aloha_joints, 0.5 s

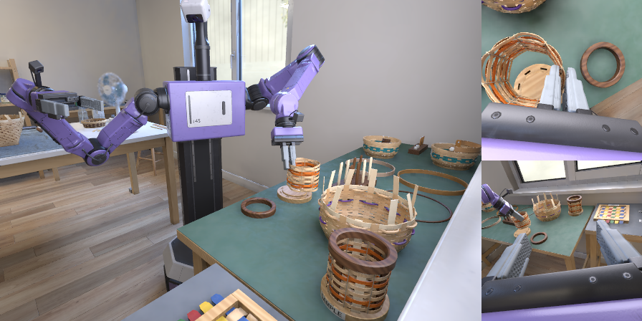R joints -6 45 -125 114 87 100 -69, 414 -424 319, 67 73 -13, 74 -67 0, 94. L joints 136 36 39 116 -80 -46 -109, 547 138 125, 48 -14 -86, -28 -96 0, 10. Torso joints 622. Base. Camera 1213 -299 400, -88 36 -31, 38 93 0
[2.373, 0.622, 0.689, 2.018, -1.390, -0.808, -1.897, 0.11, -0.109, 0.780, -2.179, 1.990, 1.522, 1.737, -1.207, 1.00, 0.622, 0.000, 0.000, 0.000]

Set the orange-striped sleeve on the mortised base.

[2.407, 0.603, 0.646, 2.132, -1.528, -0.793, -1.694, 0.08, -0.109, 0.780, -2.179, 1.990, 1.522, 1.737, -1.207, 1.00, 0.622, 0.000, 0.000, 0.000]
